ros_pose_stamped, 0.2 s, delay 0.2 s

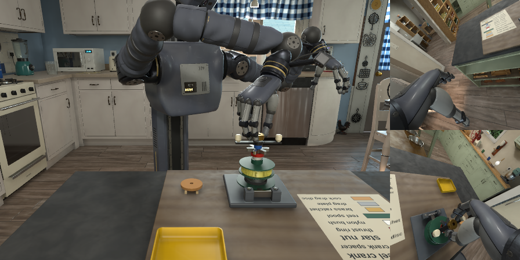R 552 -80 160, 0 0 -100, 16 -99 0, 31, tips 15 24 124, 24 70 126, 7 70 126, -10 40 66, -22 40 59. L 377 426 211, 0 0 -100, -100 0 0, 96, tips 15 12 123, 21 -106 124, 4 -106 125, -13 -107 122, -28 -104 102. Base. Camera 989 -514 344, -83 49 -28, 51 86 0
right_pose: {position: {x: 0.5518, y: -0.0802, z: 0.1602}, orientation: {x: 0.997, y: 0.079, z: -0.002, w: 0.000}}
right_gripper: {position: 0.0310}
right_thumb: {thumb_x: 0.0154, thumb_y: 0.0239, thumb_z: 0.1243}
right_index: {index_x: 0.0236, index_y: 0.0699, index_z: 0.1257}
right_middle: {middle_x: 0.0066, middle_y: 0.0698, middle_z: 0.1258}
right_ring: {ring_x: -0.0101, ring_y: 0.0405, ring_z: 0.0657}
right_little: {little_x: -0.0216, little_y: 0.0395, little_z: 0.0592}
left_pose: {position: {x: 0.3774, y: 0.4256, z: 0.2113}, orientation: {x: 0.707, y: -0.707, z: 0.000, w: 0.000}}
left_gripper: {position: 0.0960}
left_thumb: {thumb_x: 0.0150, thumb_y: 0.0120, thumb_z: 0.1231}
left_index: {index_x: 0.0211, index_y: -0.1057, index_z: 0.1242}
left_middle: {middle_x: 0.0040, middle_y: -0.1062, middle_z: 0.1253}
left_ring: {ring_x: -0.0125, ring_y: -0.1069, ring_z: 0.1215}
left_little: {little_x: -0.0281, little_y: -0.1044, little_z: 0.1022}
base: {forward: 0.0000, left: 0.0000, turn_left: 0.000}

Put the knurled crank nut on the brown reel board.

right_pose: {position: {x: 0.5524, y: -0.0798, z: 0.1615}, orientation: {x: 0.982, y: -0.190, z: 0.000, w: 0.001}}
right_gripper: {position: 0.0056}
right_thumb: {thumb_x: 0.0145, thumb_y: 0.0330, thumb_z: 0.1249}
right_index: {index_x: 0.0237, index_y: 0.0595, index_z: 0.1257}
right_middle: {middle_x: 0.0066, middle_y: 0.0613, middle_z: 0.1258}
right_ring: {ring_x: -0.0101, ring_y: 0.0405, ring_z: 0.0652}
right_little: {little_x: -0.0209, little_y: 0.0397, little_z: 0.0587}
left_pose: {position: {x: 0.3777, y: 0.4252, z: 0.2115}, orientation: {x: 0.707, y: -0.707, z: 0.000, w: 0.000}}
base: {forward: 0.0001, left: 0.0000, turn_left: 0.000}
